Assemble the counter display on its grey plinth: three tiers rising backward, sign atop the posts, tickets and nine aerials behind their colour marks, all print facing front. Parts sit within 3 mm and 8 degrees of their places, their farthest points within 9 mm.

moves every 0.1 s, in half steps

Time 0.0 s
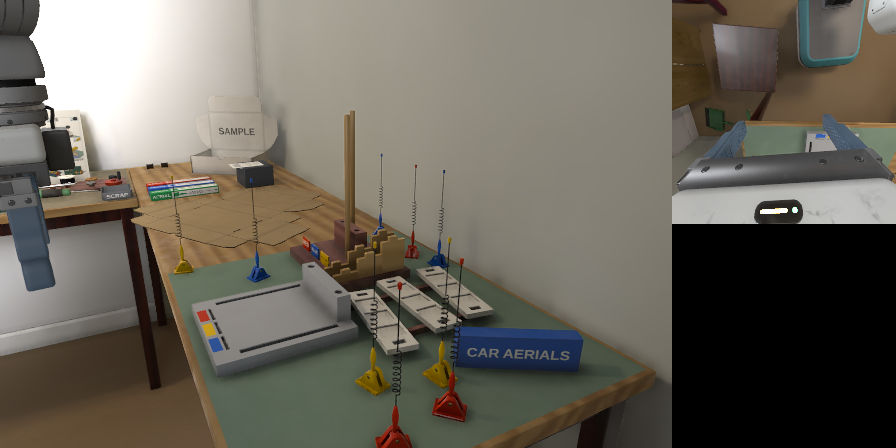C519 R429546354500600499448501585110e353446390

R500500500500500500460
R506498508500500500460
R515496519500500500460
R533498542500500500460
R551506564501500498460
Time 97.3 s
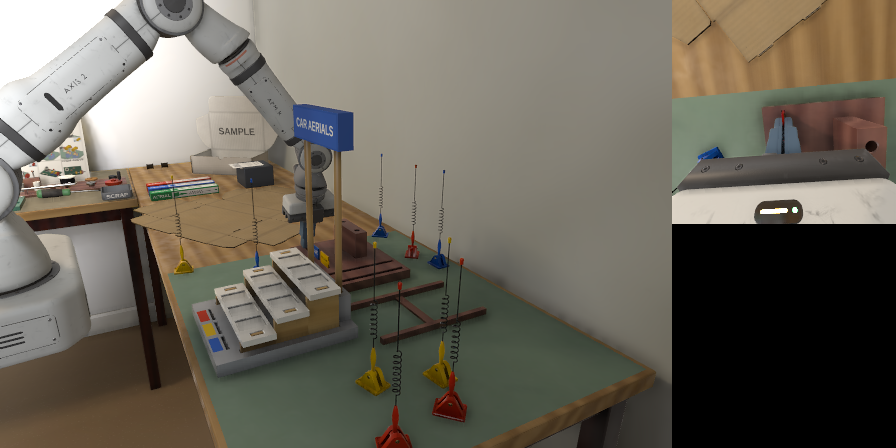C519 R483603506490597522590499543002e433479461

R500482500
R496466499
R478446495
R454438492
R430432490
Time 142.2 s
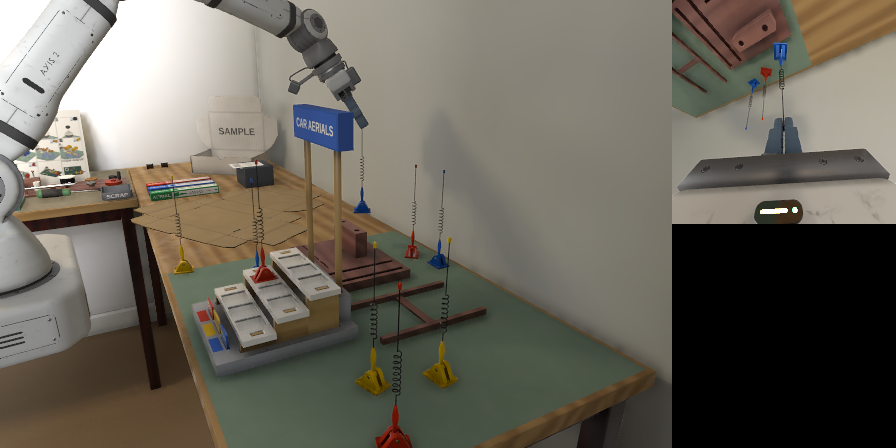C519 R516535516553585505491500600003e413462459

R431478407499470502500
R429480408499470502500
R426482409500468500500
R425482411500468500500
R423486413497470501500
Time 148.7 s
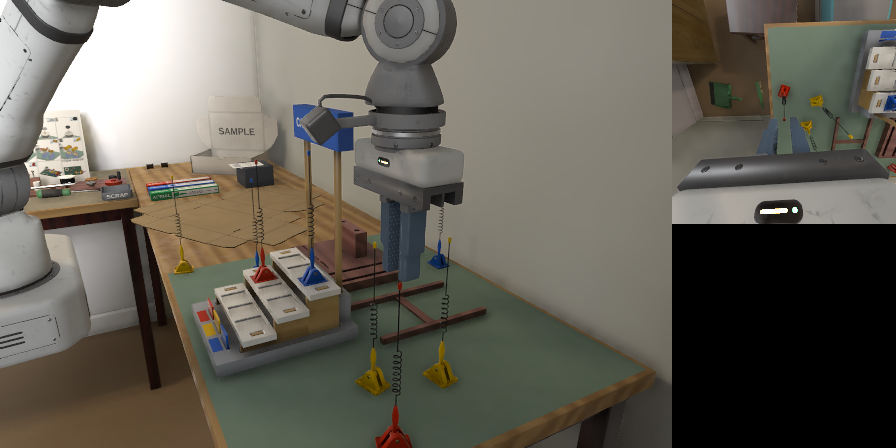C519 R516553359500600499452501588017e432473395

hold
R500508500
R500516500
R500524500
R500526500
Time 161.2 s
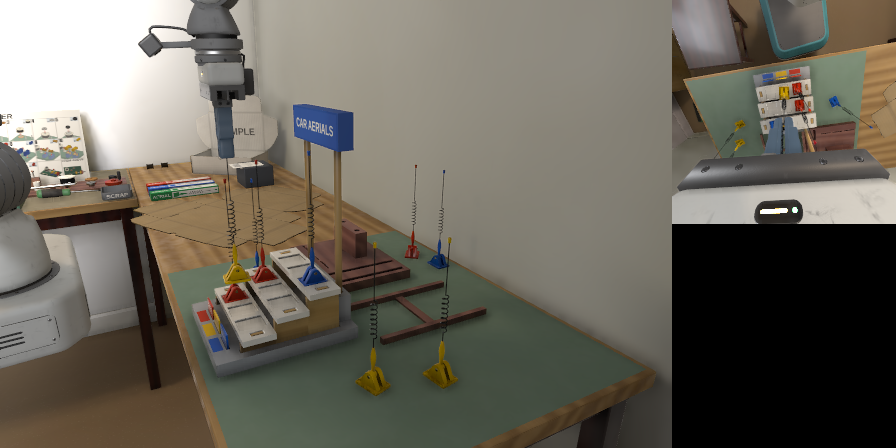C519 R462534424500600499463501593003e373442423

R589480537500488500500
R597480545501486498500
R593490544501486498500
R578502537500488500500
R551514525
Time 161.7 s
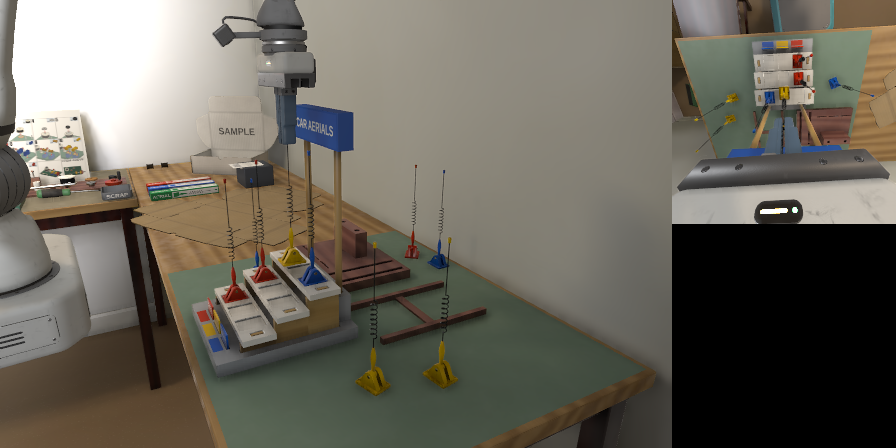C519 R483532434500600499453501588003e393446426

R527518513
R509514505501500498500
hold
hold
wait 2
R500502500
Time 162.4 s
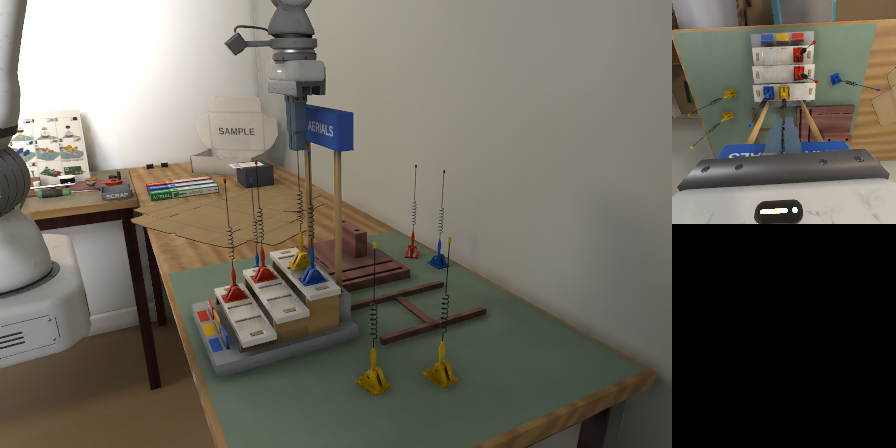C519 R485534435500600499453501588003e397447426

R500506500
R500508500
R500508500
R500510500
R500510500
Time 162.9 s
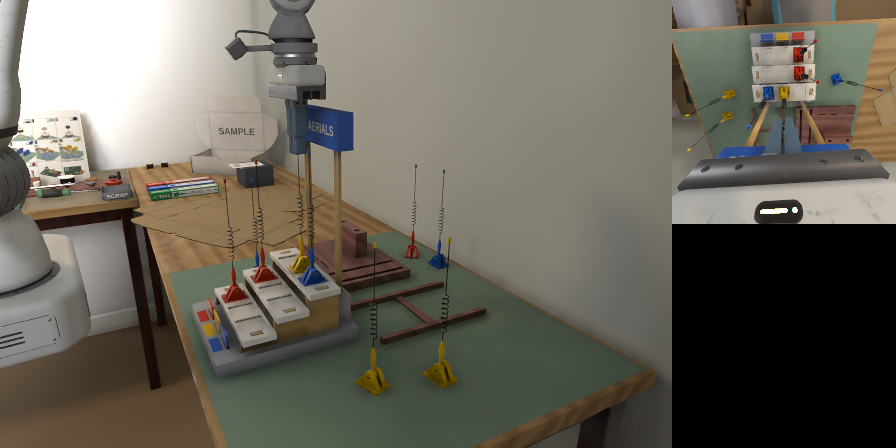C519 R485536435500600499453501588003e398448427

hold
hold
hold
R500502500500500500514
hold
hold
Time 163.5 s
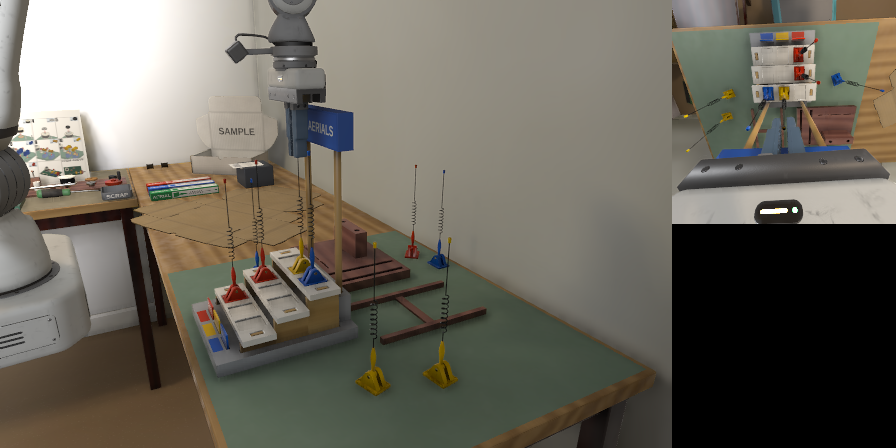C519 R485537435500600499453501588013e398448427

hold
hold
hold
R500484500
R501468498
R500456494
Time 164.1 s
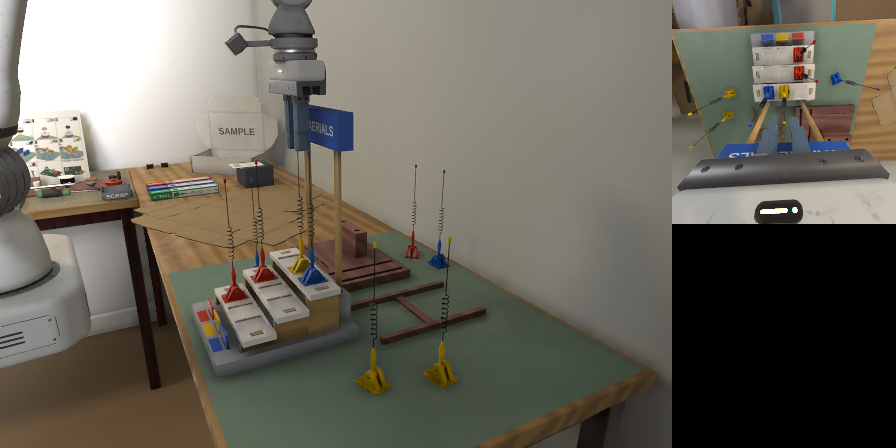C519 R485533435500600499453501588017e397447426

R502456482
R506466456
R510478430
R512494416500502500500
R516502417
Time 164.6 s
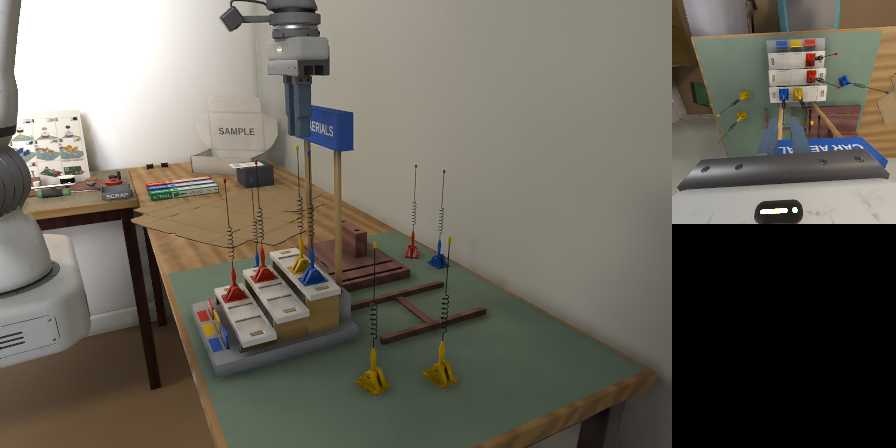C519 R487527421500600499453501588017e396447423

R526510424500504500500
R536516432
R551524439
R562528444498502499500
R577534449498504499500
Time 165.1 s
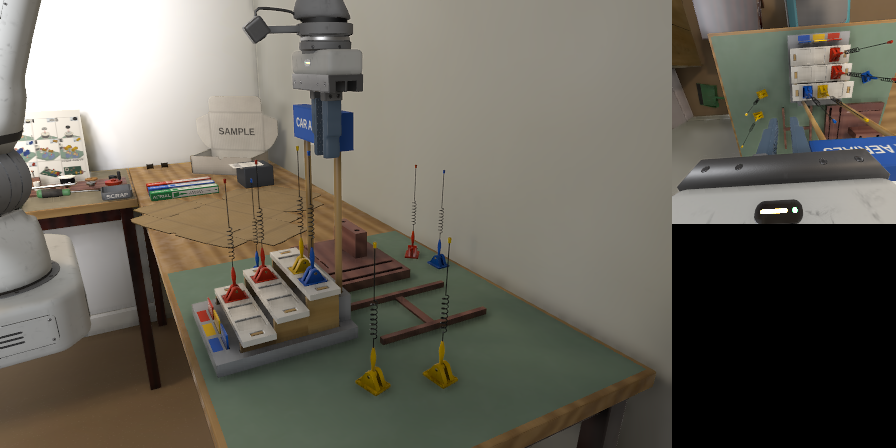C519 R499532405500600499455501589017e407451418

R588540455500504500500
R597544459
R602546463500504500500
R603548468
R598550468499504497500
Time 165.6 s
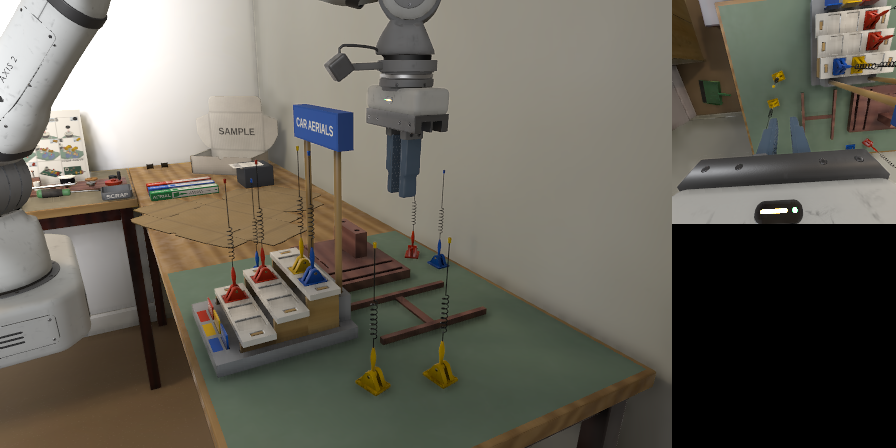C519 R523543395499600499458500591017e431468412

R586548473
R567544479501502498500
R544536487
R525528493
R509514497
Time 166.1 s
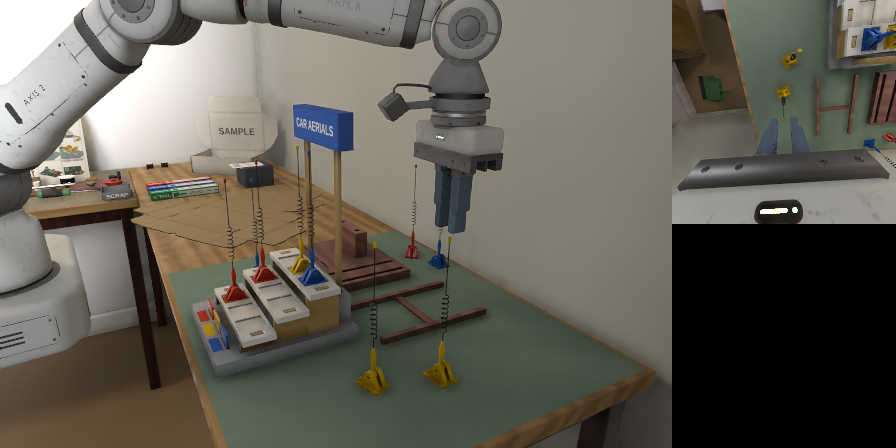C519 R536553391500600499459500591017e445484408

hold
hold
hold
hold
R500506500
R499514502
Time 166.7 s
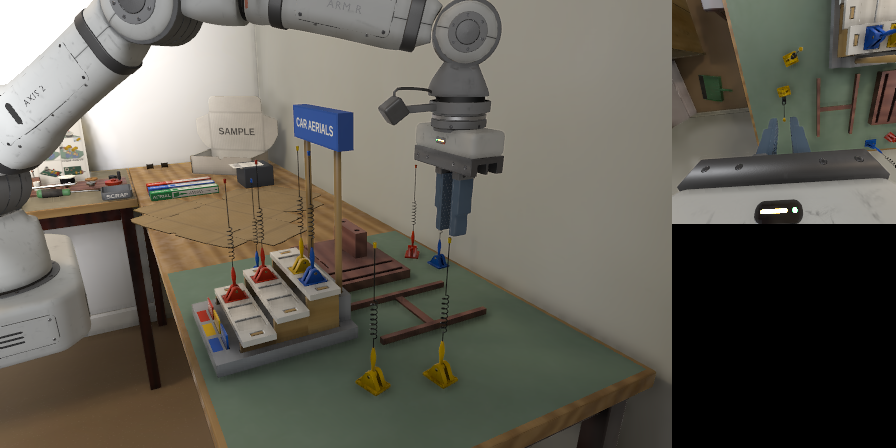C519 R536554391500600499459501591017e445484408

R499524502
R499526502
R500524500
R500518500
hold
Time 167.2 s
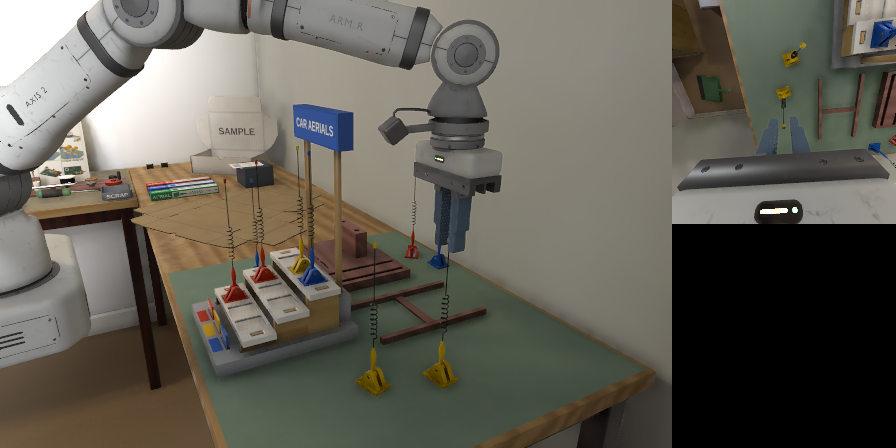C519 R536559391500600499459501591017e446485408

hold
hold
R500500500500500500483
hold
hold
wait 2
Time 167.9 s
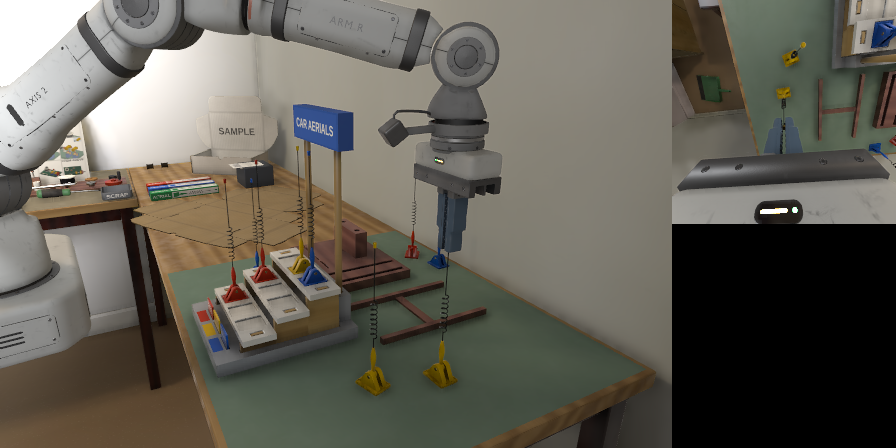C519 R536559391500600499459501591004e446485408

hold
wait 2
R500484500
R496464501500498500500
R486440506500490500500
R471426512500480500500
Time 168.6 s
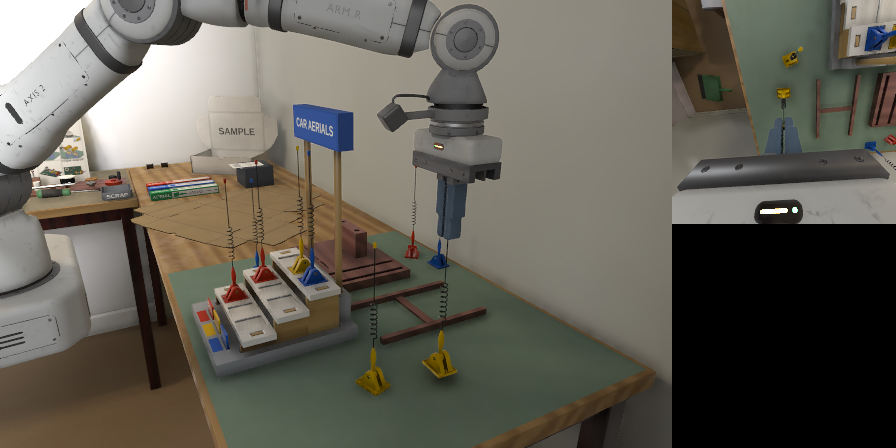C519 R535553392500600499457501590003e445483409

R459424516500470500500
R450434520500464500500
R447444521500460500500
R443452522500460500500
R438460522499460502500
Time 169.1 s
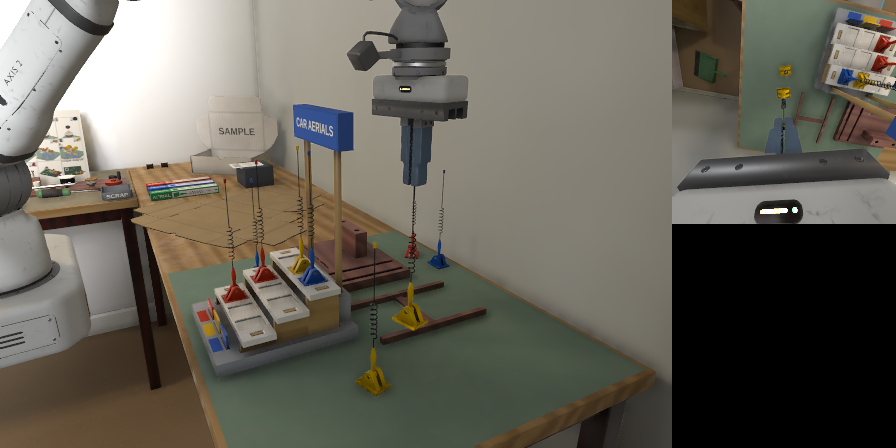C519 R524538397501600499432501573003e432468412

R434466523499460502500
R433472525500460500500
R429478524500460500500
R428484523500462500500
R428488523499462502500
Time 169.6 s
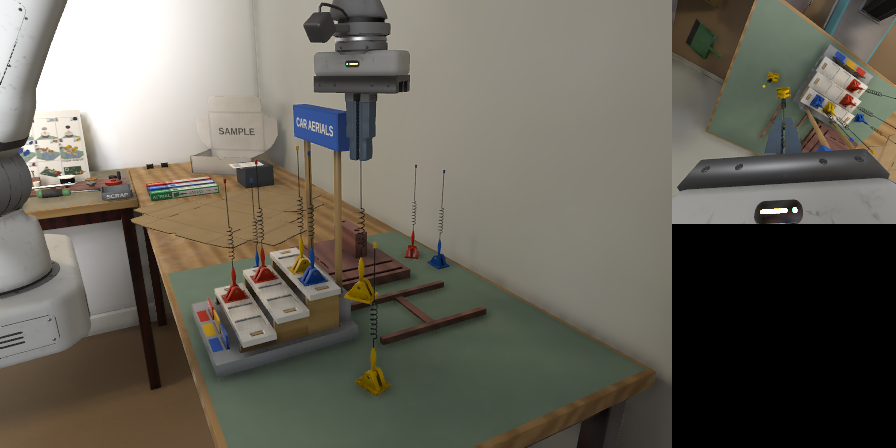C519 R507531403501600499411501546003e416456416

R428494523501460503500
R428496523502460501500
R426500523500460500500
R426500523500460500500
R428504523499460502500
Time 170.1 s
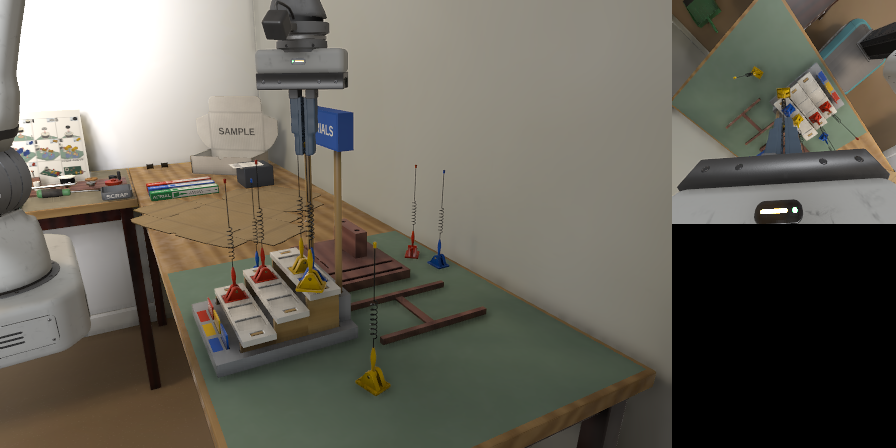C519 R488531408501600499401501513003e399448419

R429504524500462500500
R428506528500462500500
R430506530500460500500
R437508534499462502500
R447510540500464500500
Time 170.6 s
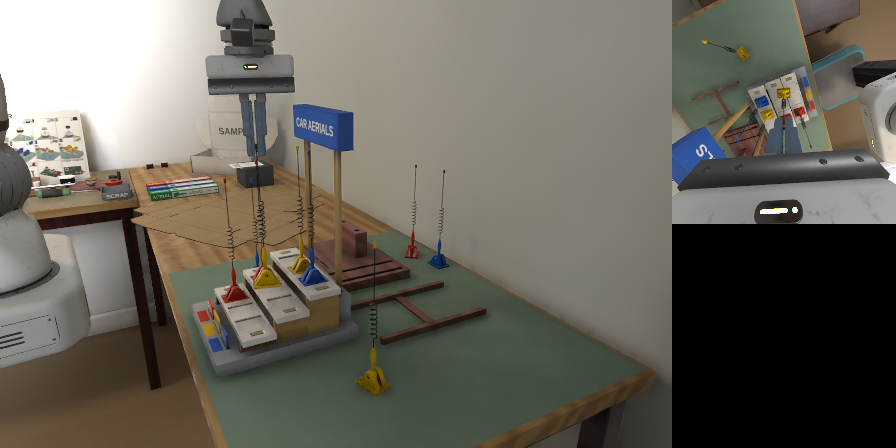C519 R471533415501600499402500479003e383444422

R471512545502470501500
R496514547502474501500
R525520548499480502500
R535524547500484500500
R529526534500490500500
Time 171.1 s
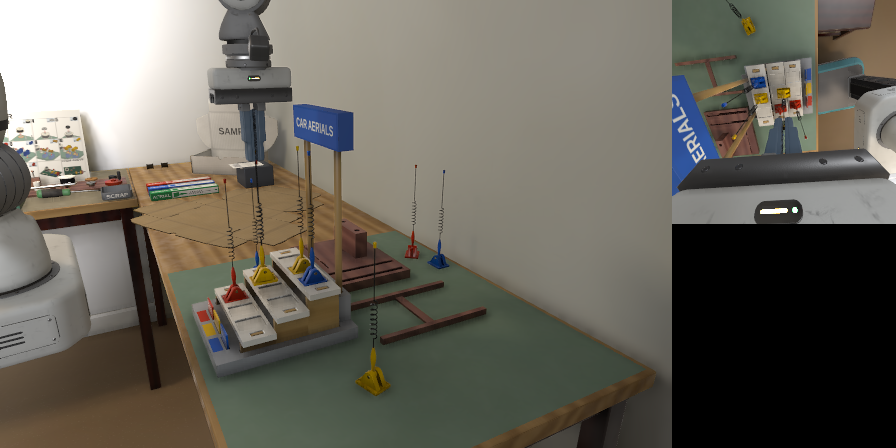C519 R471537427500600499409500458003e384444424

R515524517
R506516506
hold
hold
hold
hold
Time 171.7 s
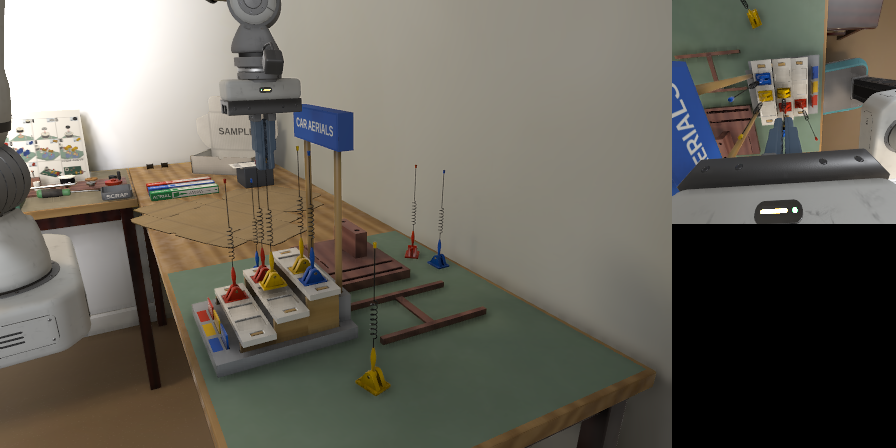C519 R473540430501600499410500457003e388445425

R500502500
R500506500500498500500
R500508500
R500510500
R500510500
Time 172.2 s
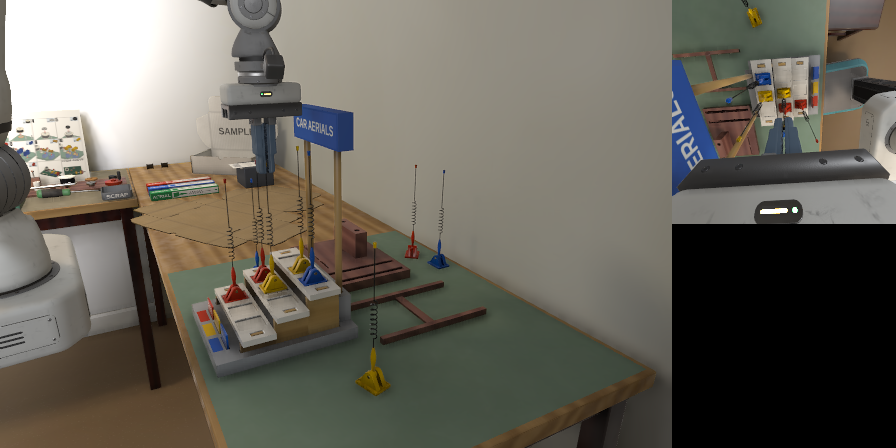C519 R473542430500600499410500456003e388445425

R498510499
hold
hold
hold
R502500501500500500514
hold
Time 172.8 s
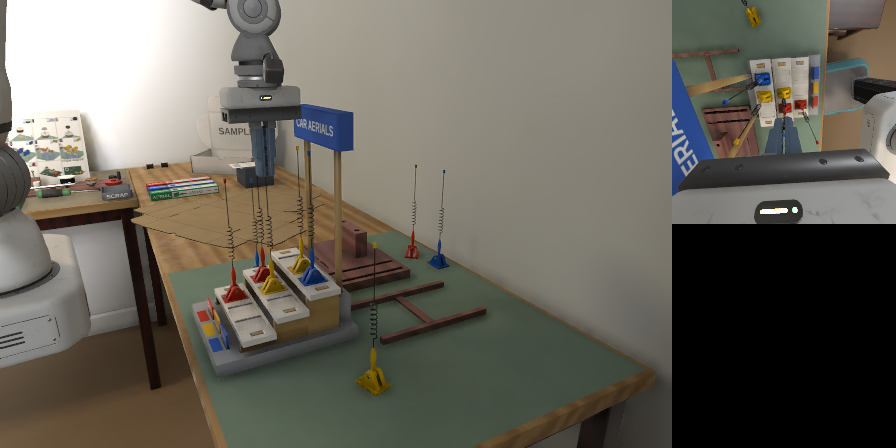C519 R473543430501600499410500456003e389445425

R500500500
hold
hold
hold
R500484500
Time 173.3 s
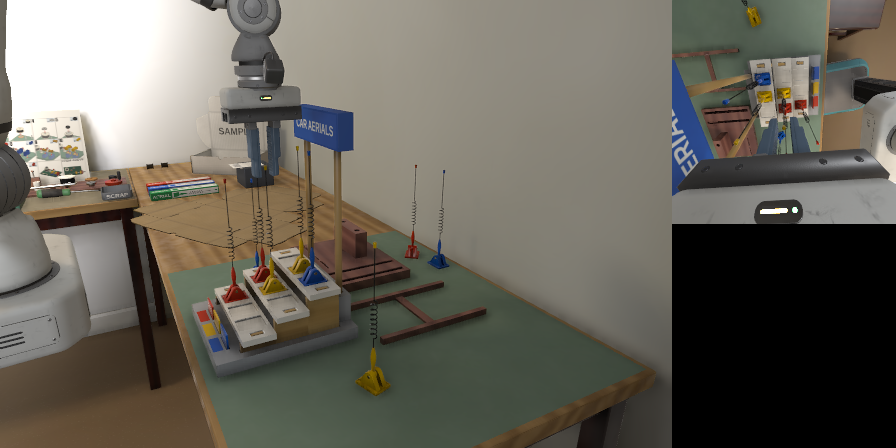C519 R473543430501600499410500456017e389445425

R500464500
R502436501
R505422506502502501500
R511414512504506501500
R517418520505510504500
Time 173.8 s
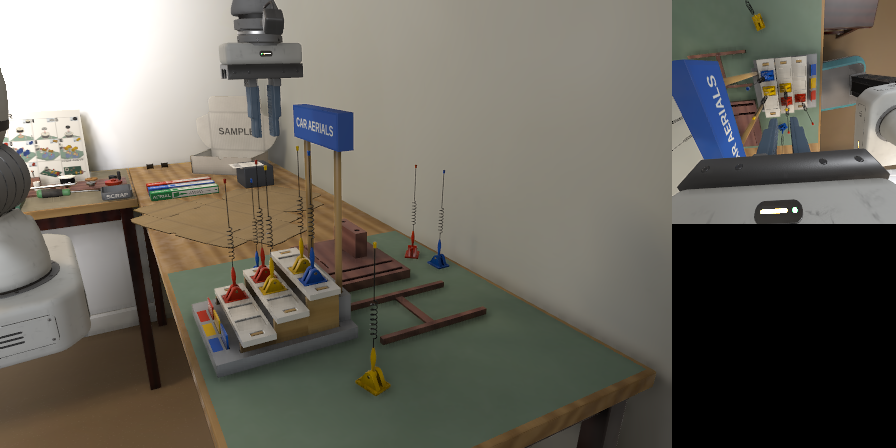C519 R474526431500600501409500458017e385444424

R525426527505512504500
R533438536506512502500
R539452542508512502500
R544464546508514502500
R550480554508514502500
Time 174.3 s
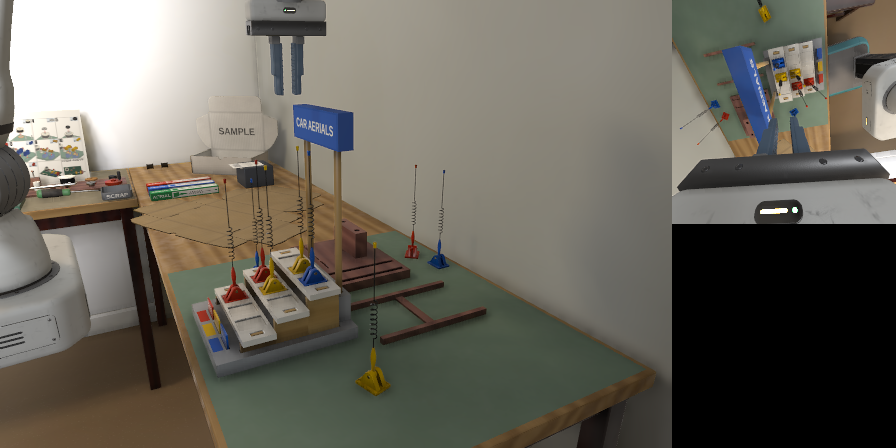C519 R483513441498600506405500469017e391446426

R556488562508516502500
R564500569510516503500
R573508576510518503500
R576520579510520501500
R576528583512520502500
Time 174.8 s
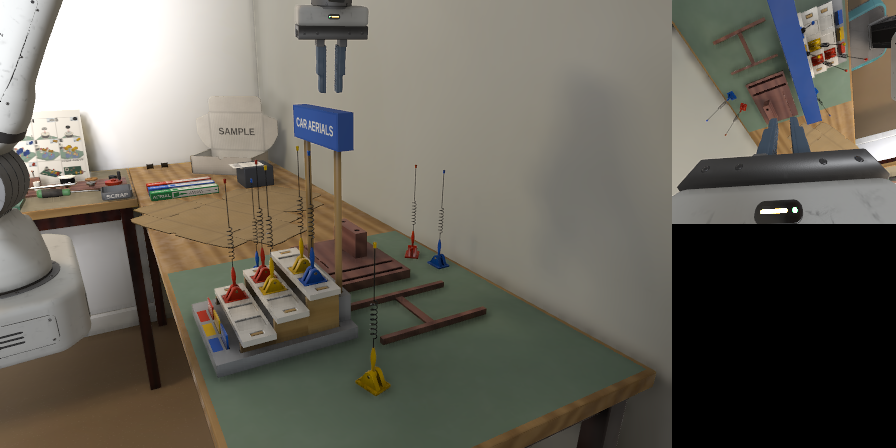C519 R500514459498599514401500484017e409452432

R577534581513520500500
R579540582513520500500
R579542582513522500500
R577544581513522500500
R578548579513522498500
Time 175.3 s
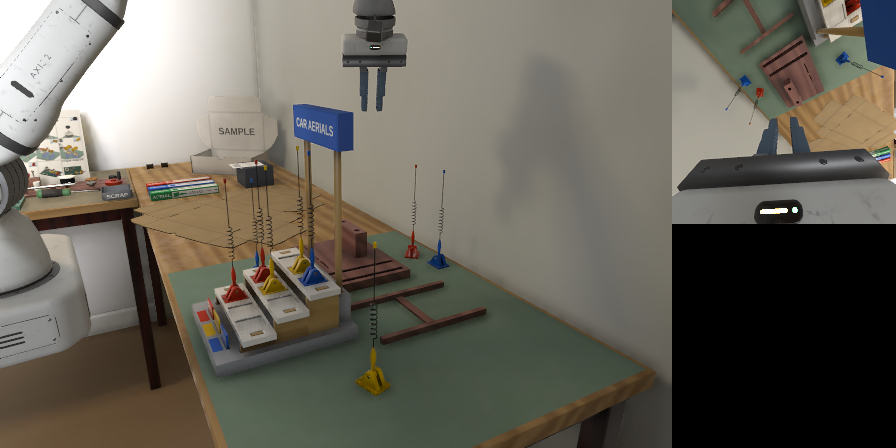C519 R520524479500597524400500502017e428466440

R576550579511520497500
R576552579511520497500
R577556575511520497500
R572562571511520497500
R565566565511518497500
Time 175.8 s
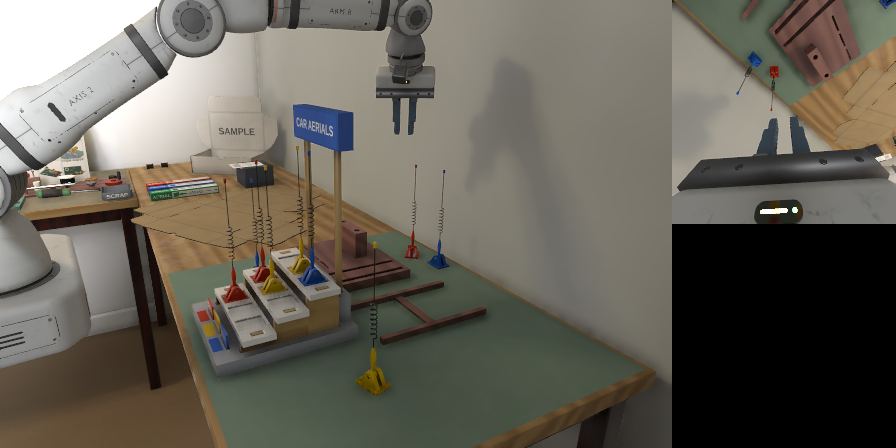C519 R538538498507594533402500519017e445487449

R553566552509512497500
R540564540505508497500
R522550522
R512536510
R504516501
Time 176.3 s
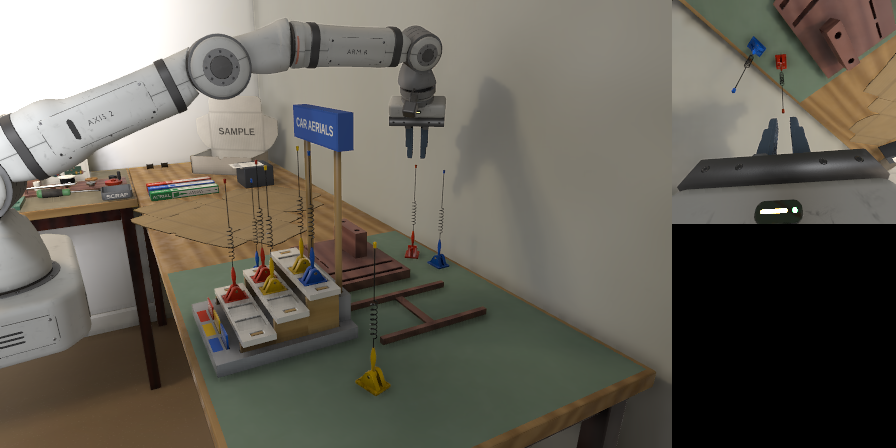C519 R545551505509593535403501524017e452503454

hold
hold
hold
hold
R500508500
R500518500
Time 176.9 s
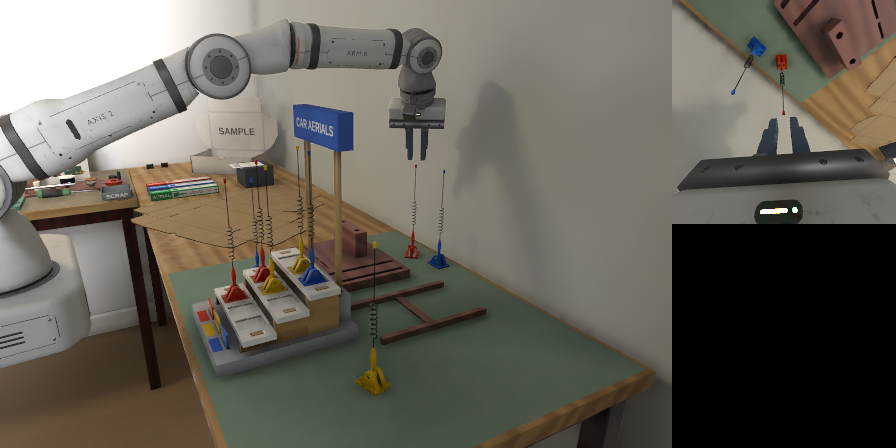C519 R545553505510593535403501524017e452503454

R498528499
R498530499
R499526497
R501520498
hold
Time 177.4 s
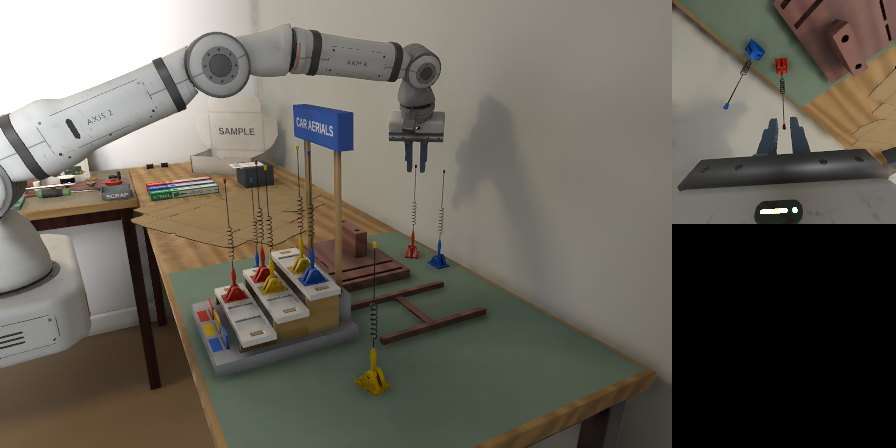C519 R545559505509593535403501524017e452503454

R500504500
hold
hold
R500498500500500500483
hold
hold
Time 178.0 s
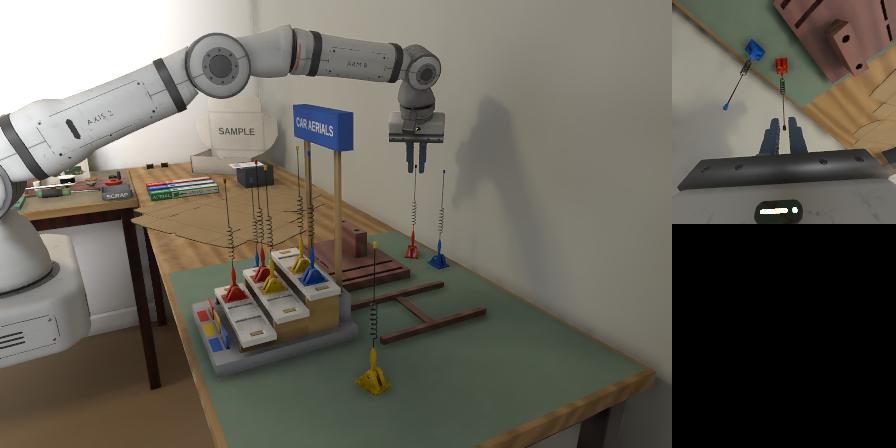C519 R545559505509593535403501524008e452503454

R498500499
hold
hold
hold
hold
R498484499
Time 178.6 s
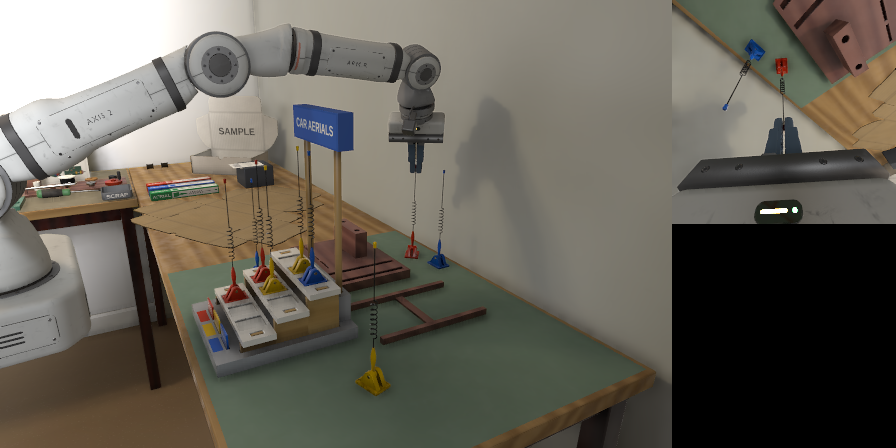C519 R545559505509593535403501524003e452503454

R496466499
R489446494500504500500
R480436490500508500500
R466434483500514500500
R453438475500520500500
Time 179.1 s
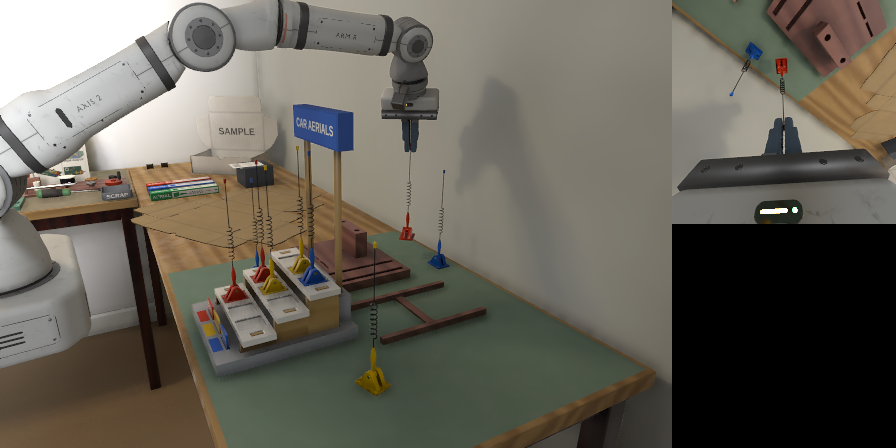C519 R540546503512593535405501530003e447492452

R439446468500524500500
R428450462500526500500
R417458457500530500500
R408466452499532502500
R403474450499532502500
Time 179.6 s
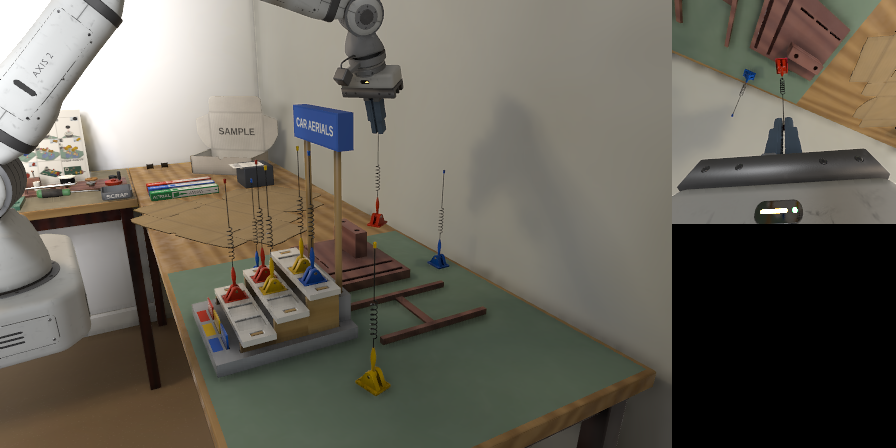C519 R521535493521593531415501553003e425465445

R401480450499532502500
R399484447497532501500
R397488446497532501500
R398490444499532502500
R400490445499534502500
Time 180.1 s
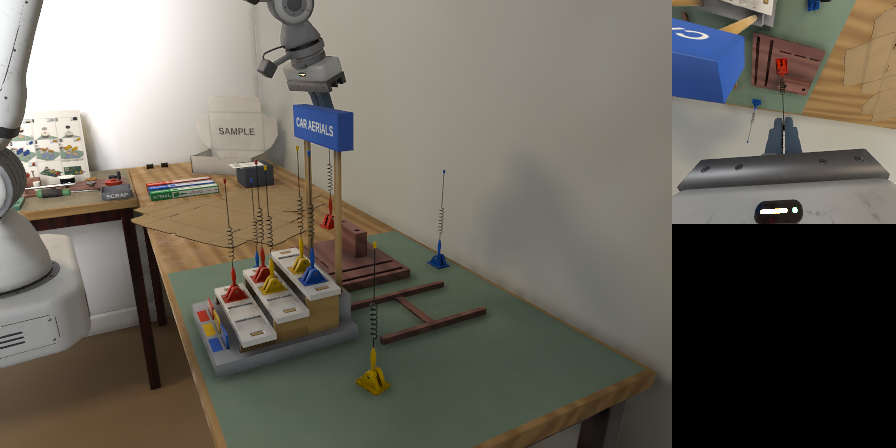C519 R496532479528593524433501574003e399449436

R402490439499534502500
R404490438499532502500
R412490434500528500500
R423490433500522500500
R443492436499514502500
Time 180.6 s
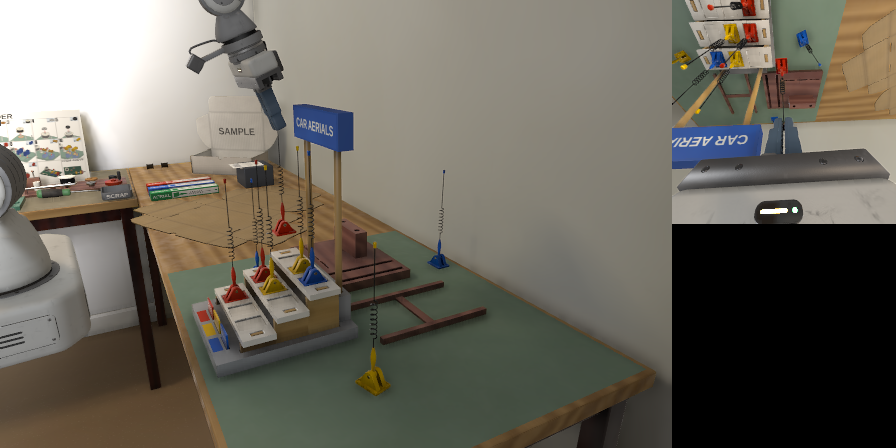C519 R474529464534593517453501588003e374442426

R467494439499508502500
R501498446
R527502450
R545508451
R548518454
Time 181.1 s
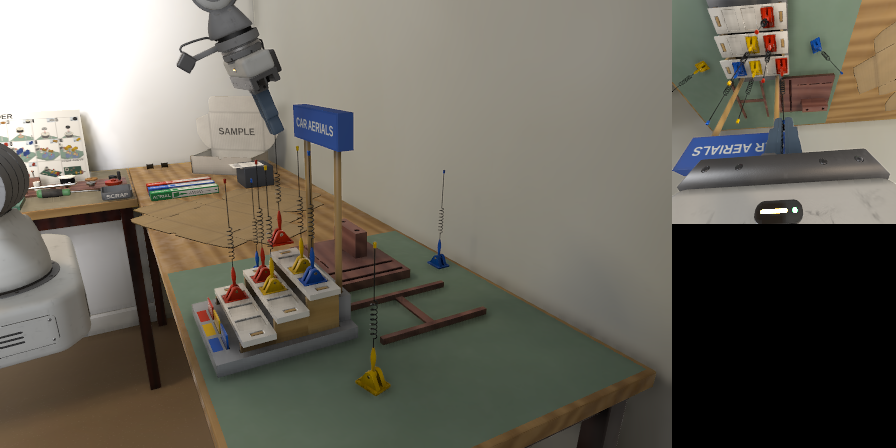C519 R477530450533593516455500589003e371442424

R536524465
R519524481
R506514494
hold
R500500500
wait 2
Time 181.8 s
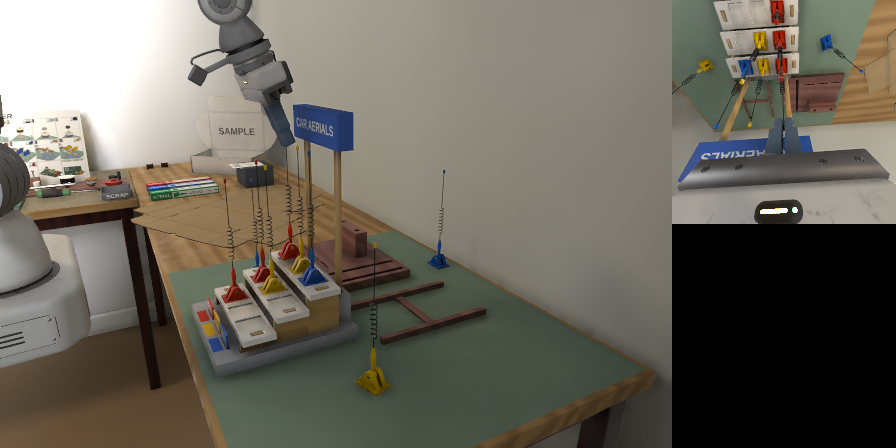C519 R481534447533593516455501589003e377443425

R500500500
R502504501
R502508501
R502510501
R500510500
R500510500
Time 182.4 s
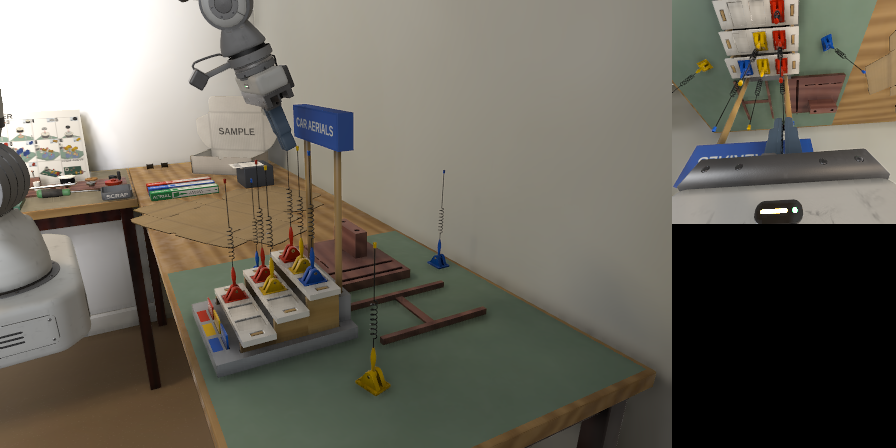C519 R481535447533593516455501589003e378443425

R500508500
hold
hold
R498502499500500500514
hold
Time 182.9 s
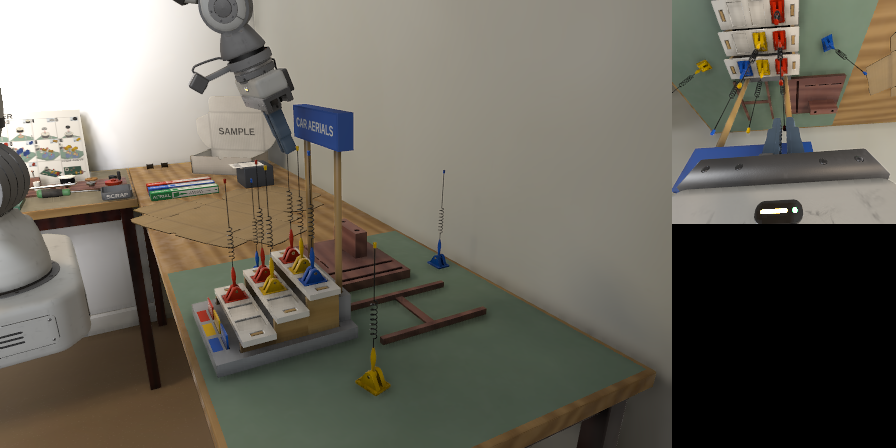C519 R481537447533593516455501589011e378443425

hold
hold
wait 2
R500484500
R500468500
R497454503
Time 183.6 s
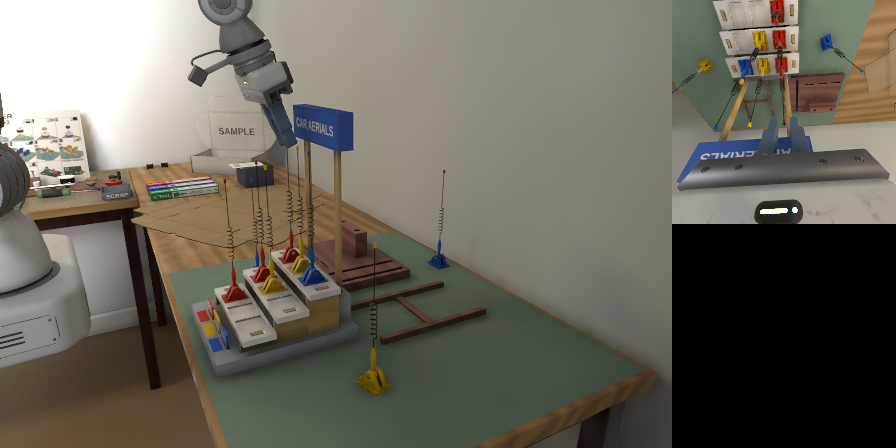C519 R481533447534593516455501589017e377443425

R491450510
R474456529
R460464548
R457476562
R471484564
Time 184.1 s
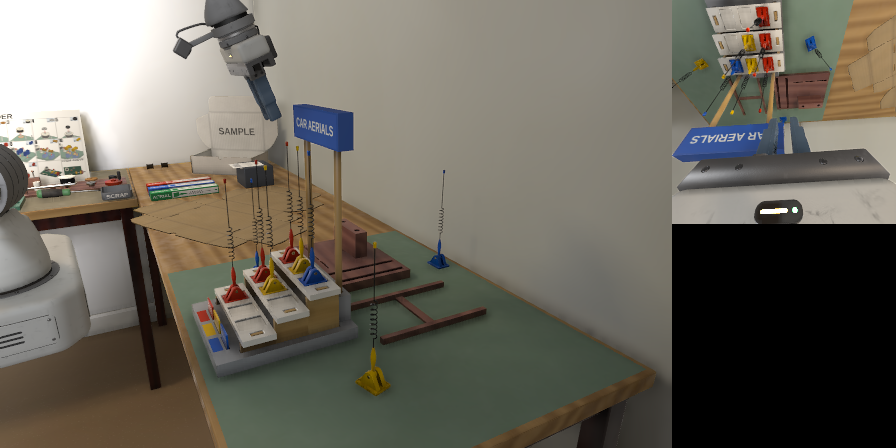C519 R473524457534593516455501589017e369442424

R503494568
R533500569
R564508569
R584514565
R596518560500498500500
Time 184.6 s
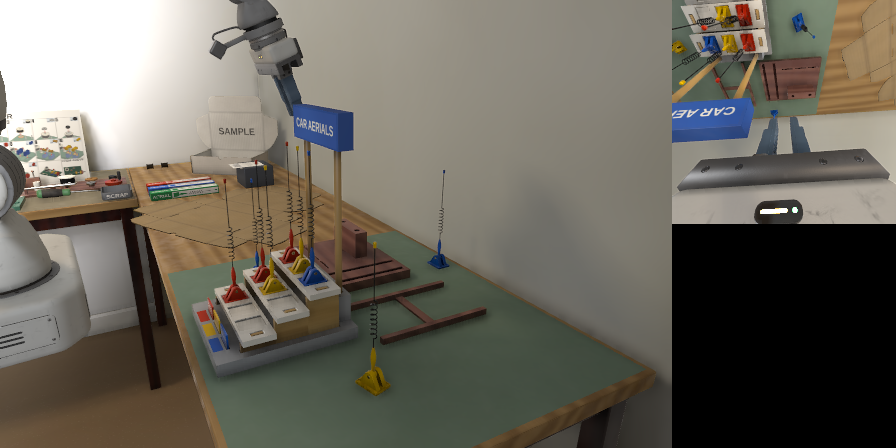C519 R486525473533593516455501589017e381444430

R603520554
R605522546
R607524540501498498500
R607528532
R609530528
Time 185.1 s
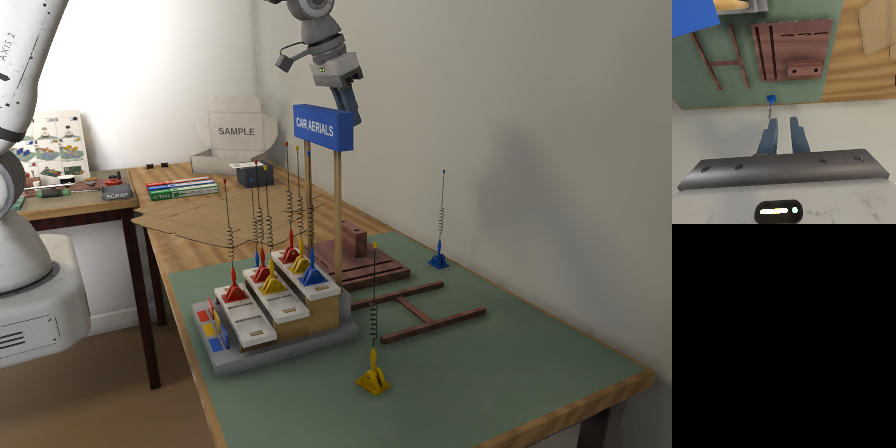C519 R512531484533593516454501589017e407453440

R610534523
R612534519503498499500
R611538514
R610538512
R607542513
